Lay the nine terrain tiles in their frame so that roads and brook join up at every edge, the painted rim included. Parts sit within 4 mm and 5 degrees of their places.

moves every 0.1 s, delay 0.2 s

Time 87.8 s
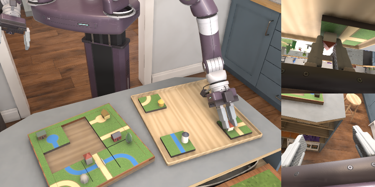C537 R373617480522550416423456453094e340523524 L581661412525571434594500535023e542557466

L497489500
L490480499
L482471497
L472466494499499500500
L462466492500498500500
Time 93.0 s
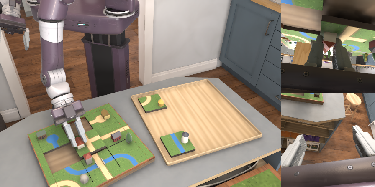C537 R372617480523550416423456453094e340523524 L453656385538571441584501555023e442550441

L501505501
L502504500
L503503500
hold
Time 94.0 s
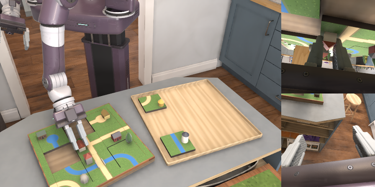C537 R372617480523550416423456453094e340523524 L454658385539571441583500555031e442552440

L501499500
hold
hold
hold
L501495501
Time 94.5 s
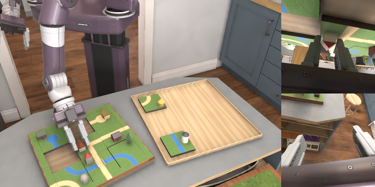C537 R372617480523550416423456453094e340523524 L454658385539571441583500555030e443552440

L501490501
L501482501
L503476502500499500500
L509475508500496500500
L518477515500492500508
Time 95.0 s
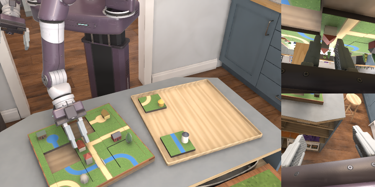C537 R372617480523550416423456453094e340523524 L454653385538571441584501555030e443546442

L529484523500487500500
L539491531501483500500
L544496536501482500500
L544499537500481500500
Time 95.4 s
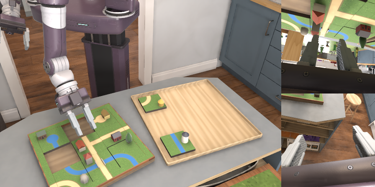C537 R372617480523550416423456453094e340523524 L466644395548572449572501569038e447537444

L545500538500480500500
L544500538501480500500
L544500538501480500500
L544500539501480500500
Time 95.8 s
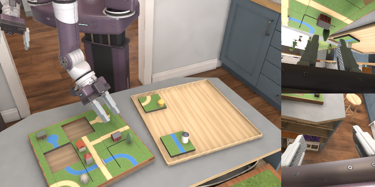C537 R372617480523550416423456453094e340523524 L482644409558572462553501584038e454534443

L543500539500480500500
L543500539500480501500
L542501538501481501500
L541504538501482500500
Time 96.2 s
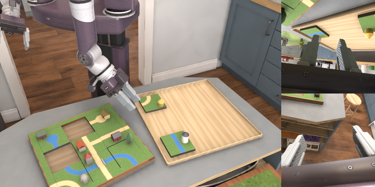C537 R372617480523550416423456453094e340523524 L501644426566573481527501596038e465533442

L537508534500483500500
L531512530500485500500
L523514522500489500500
L516514516500492500500
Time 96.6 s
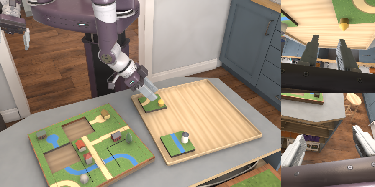C537 R372617480523550416423456453094e340523524 L517647441567574499501501600038e479536441

L510511510500495500500
L504506505
L501502502
hold
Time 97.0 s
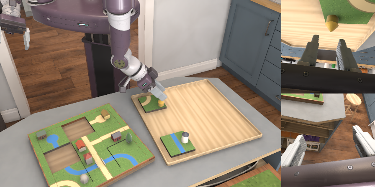C537 R373617480523550416423456453094e340523524 L524653447567574506490501600038e485541440

hold
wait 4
L499500500
hold
L500499501
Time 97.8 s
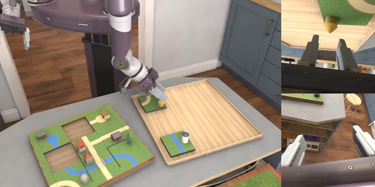C537 R372617480523550416423456453094e340523524 L524653447567574506491501600038e484541440

hold
L501502501
L501508500
L500513500
L500516501500500499500
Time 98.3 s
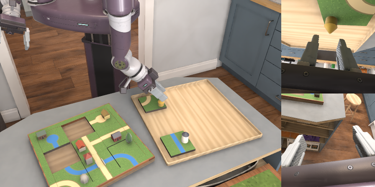C537 R372617480523550416423456453094e340523524 L524654447567574506491501600038e485543440

L500515501
L500510501
L500504501
L500501501
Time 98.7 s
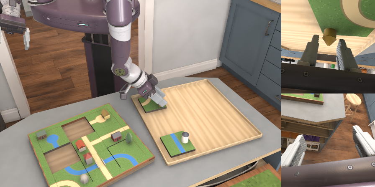C537 R372617480522550416423456453094e340523524 L524661447568574506490501600038e484550438

hold
L500499501500500500462
hold
hold
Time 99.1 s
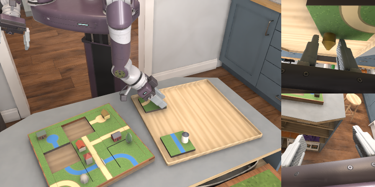C537 R372617480523550416423456453094e340523524 L523662447567574506491501600038e484550438

hold
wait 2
L500495500
L500489500
L498480498500503501500
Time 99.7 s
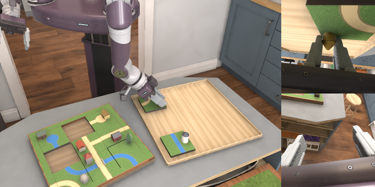C537 R372617480523550416423456453094e340523524 L523660446567574506491501600025e484549438

L495472494500507500500
L491467489500512500500
L488467486500516500500
L487473483500518499500
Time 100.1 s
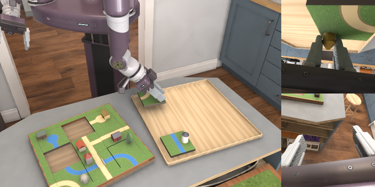C537 R373617480523550416423456453094e340523524 L521649444567574498501501600025e482538442

L486482482500518499500
L485491482500518500500
L484497482500519500500
L483499482500518500500
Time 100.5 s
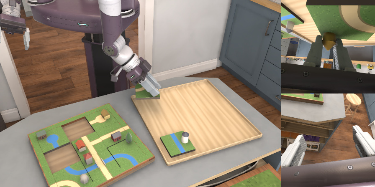C537 R372617480523550416423456453094e340523524 L514641435564574478532501595025e476529446

L482499483500518500500
L481500484500519501500
L481500484500519501500
L480499484500519500500
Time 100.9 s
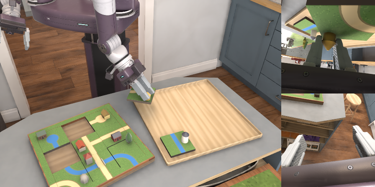C537 R372617480523550416423456453094e340523524 L507641428557574463554500584025e473530447

L479499485500519500500
L479500486500518501500
L479500486500518501500
L478499487500519501500
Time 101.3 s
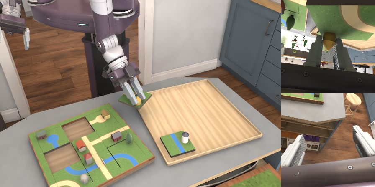C537 R372617480523550416423456453094e340523524 L496641420543574447578500563025e471530448

L478499488499519501500
L478499489499519500500
L477499490500519500500
L477499491500519501500
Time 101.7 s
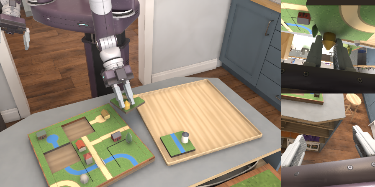C537 R372617480523550416423456453094e340523524 L486641414526573437592500538025e470530449

L477500492500519501500
L477500493500518500500
L477499494500518500500
L477499495500519501500
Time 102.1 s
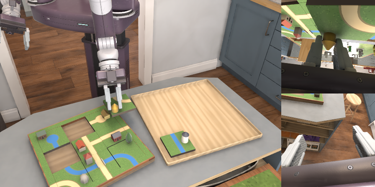C537 R372617480523550416423456453094e340523524 L477641411510573433599500515025e470530449

L478499495500519501500
L478499496500519500500
L478499498500519500500
L479499499501519501500
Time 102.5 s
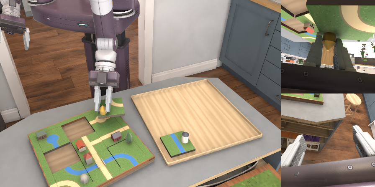C537 R372617480523550416423456453094e340523524 L466641409491573432599499486025e471530449

L479499499501519501500
L479500499500519500500
L480499500500519500500
L481499502500519500500
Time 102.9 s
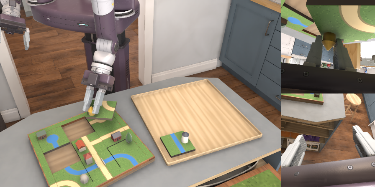C537 R372617480523550416423456453094e340523524 L456641408473574438591499459025e473529448

L481499502500518501500
L481499502500518501500
L482499502500519500500
L483499503500519500500
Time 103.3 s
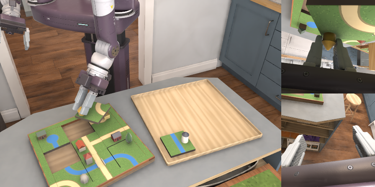C537 R372617480523550416423456453094e340523524 L446641408455574450574499432025e473530446

L484500504500519501500
L484501504500519501500
L485503503500518500500
L487508503500516500500
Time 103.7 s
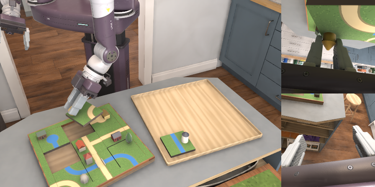C537 R372617480523550416423456453094e340523524 L439641409443573463554499416025e474531443

L490512503500513500500
L492513503500510500500
L495512503500507500500
L498509502500504500500
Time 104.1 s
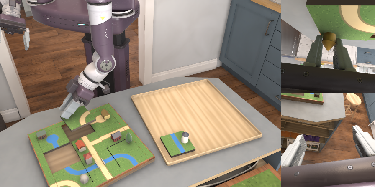C537 R372617480523550416423456453094e340523524 L434646410437574476535499406025e472536439

L499505501
hold
L501500501
hold
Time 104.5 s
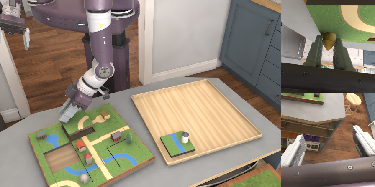C537 R372617480523550416423456453094e340523524 L433649411436574478532499405025e472539437

hold
L500503501
L500506501
L501508501
L501508501
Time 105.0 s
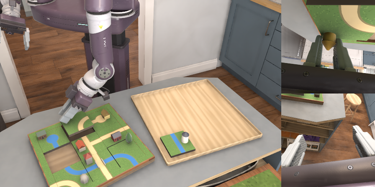C537 R372617480523550416423456453094e340523524 L433652410436574478532499405025e472541437

L501508501
L501506501
L501505501
L500504501
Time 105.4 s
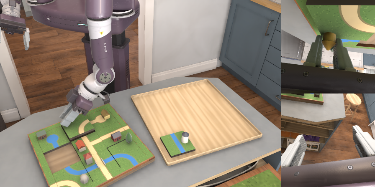C537 R372617480523550416423456453094e340523524 L433655411436574478532499405025e472544436

L500504501
L501504501
L501504501
L500503501
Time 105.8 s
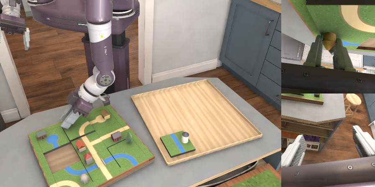C537 R372617480523550416423456453094e340523524 L433658411436574478532499405025e472547435

L500501501
hold
hold
L500500501500500500510
L500500501500500500508
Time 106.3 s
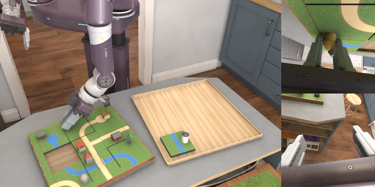C537 R372617480523550416423456453094e340523524 L433658411436574478532499405025e472548435

hold
hold
hold
hold
hold
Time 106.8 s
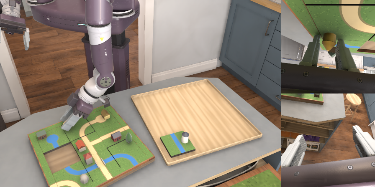C537 R372617480523550416423456453094e340523524 L433658411436574478532499405033e472548435

L501495501
L501490501
L504482501
L509476500
L521475498500499501500
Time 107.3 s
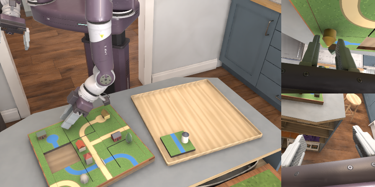C537 R372617480523550416423456453094e340523524 L434654411436574478532499405033e472543436

L534478496500497501503
L545485495500496501500
L550491494500496500500
L552496493500496500500
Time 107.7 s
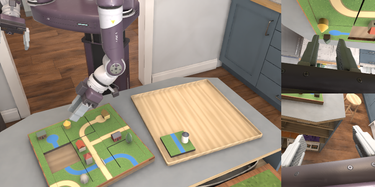C537 R372617480523550416423456453094e340523524 L450645409437573474536499407036e484535438

L552499493500496501500
L552500494500496501500
L552500493500495500500
L553500493500495500500
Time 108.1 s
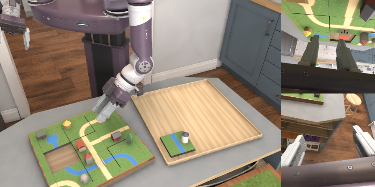C537 R372617480523550416423456453094e340523524 L473644406438572470542499409036e501536440

L552499494500496500500
L552500494500496500500
L553500493500495500500
L553500493500495500500
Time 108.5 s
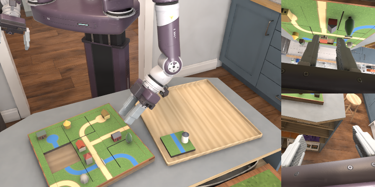C537 R373617480523550416423456453094e340523524 L493644403439572467547500412036e516538444

L552500494500495499500
L552500494500495499500
L550501494500496500500
L545504494500496500500
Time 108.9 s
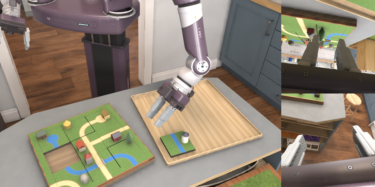C537 R373617480523550416423456453094e340523524 L520644400442572462554500416036e527543448

L538508495500496500500
L529510497499497500500
L520510498
L511507499500499499500
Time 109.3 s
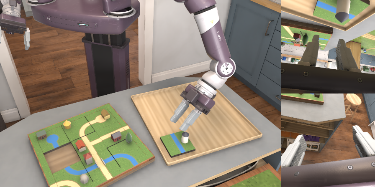C537 R373617480523550416423456453094e340523524 L534647398443572460557500418036e535553451

L505504500
L502501501
hold
hold
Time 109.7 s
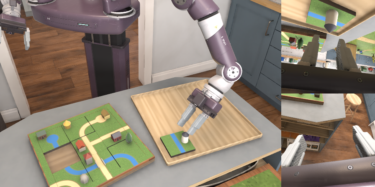C537 R373617480522550416423456453094e340523524 L537650398443572460558500418036e536556452

hold
hold
hold
L498499501
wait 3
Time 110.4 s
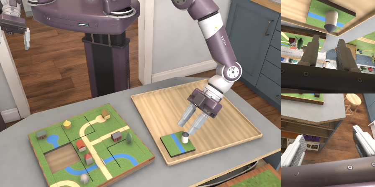C537 R373617480522550416423456453094e340523524 L537650398444572460558500418036e536556452

L500503501
L499508501
L499514501499499500500
L499518501
L500518501
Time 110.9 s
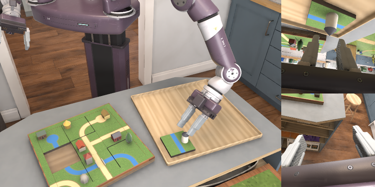C537 R373617480522550416423456453094e340523524 L537653398444572460558500418036e536560452

L500515501
L499509501
L499504501
hold
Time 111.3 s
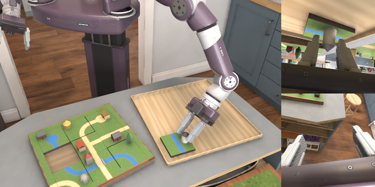C537 R373617480522550416423456453094e340523524 L537660398444572459558499419036e537566452

hold
L500499500500500500464
hold
L499499501
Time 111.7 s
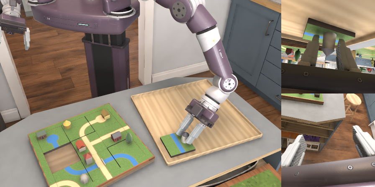C537 R373617480522550416423456453094e340523524 L537661398444572459559499419036e537567452

hold
hold
hold
hold
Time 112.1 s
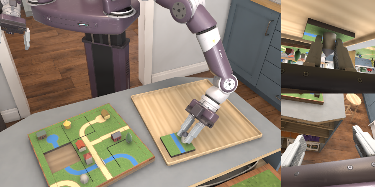C537 R373617480522550416423456453094e340523524 L537661398444572459558499419024e537567452

hold
L499494501
L498488500
L491480499
L483472498500499500500
L473465497500498500500
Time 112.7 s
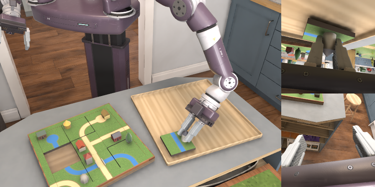C537 R373617480522550416423456453094e340523524 L536658398444572459559499419023e536561451

L464464495500498500500
L460471494500498501500
L459481494500498501500
L459490494500498501500
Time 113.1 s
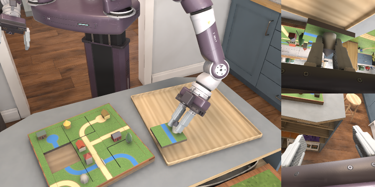C537 R373617480522550416423456453094e340523524 L521643395446572456562499421023e528543448

L459496494500498501500
L459498494500498501500
L459498494500497500500
L459498495500497500500
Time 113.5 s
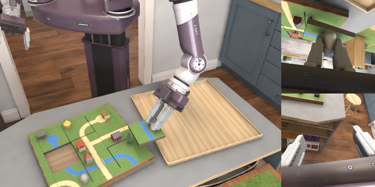C537 R373617480522550416423456453094e340523524 L506641392447572455564499423023e517538444

L459498495500498500500
L460499495500498500500
L461499494500497501500
L460499494499497501500
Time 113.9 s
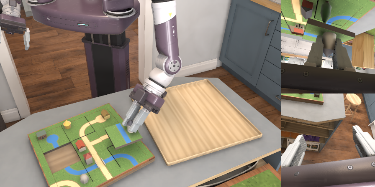C537 R373617480522550416423456453094e340523524 L487640389449572453568499426023e505535440

L460498494499498500500
L460498495500498500500
L460499494500497501500
L461501495500497501500
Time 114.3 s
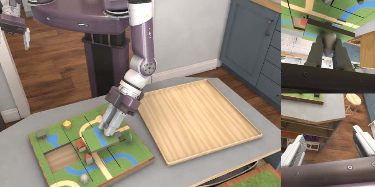C537 R373617480522550416423456453094e340523524 L470640385451572450571499429023e491534438

L462503495499498500500
L466507495499498500500
L471511496500498500500
L478512497500498500500
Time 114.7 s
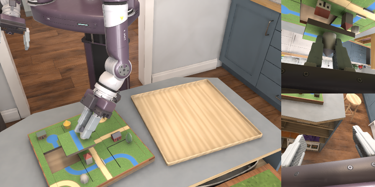C537 R372617480522550416423456453094e340523524 L452642382453572448573499432023e478537437

L486512498
L492509500
L497505500
L500502501
